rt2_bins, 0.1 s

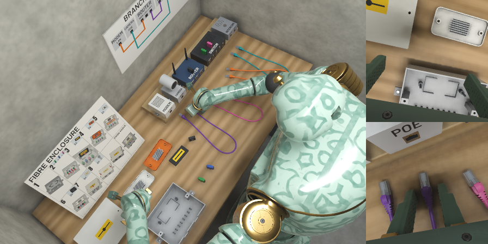R 536 -113 15, 42 -6 -90, -14 -99 0, 31. L 417 385 157, 27 0 -96, 0 -100 0, 110. Base. Camera 40 399 1303, 34 -30 -89, -81 -58 -11

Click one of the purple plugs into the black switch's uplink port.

0 128 128 128 128 128 128 255 128 128 128 128 128 128 0 128 128 128
